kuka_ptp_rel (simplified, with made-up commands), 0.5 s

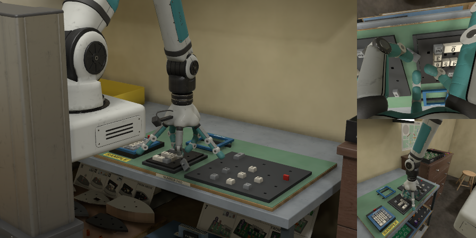R joints -12 36 122 1 22 -25, 479 88 59, 0 1 -100, 81 58 0, 30, tips 0 -23 132, 113 -37 129, 13 19 133, -13 19 133, -113 -37 129. Torso joints 743. Base. Camera -658 -990 640, 69 66 -29, 69 -72 0

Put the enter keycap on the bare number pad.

PTP_REL {A1 0.89, A2 -0.17, A3 0.20, A4 0.10, A5 -0.12, A6 -56.91}
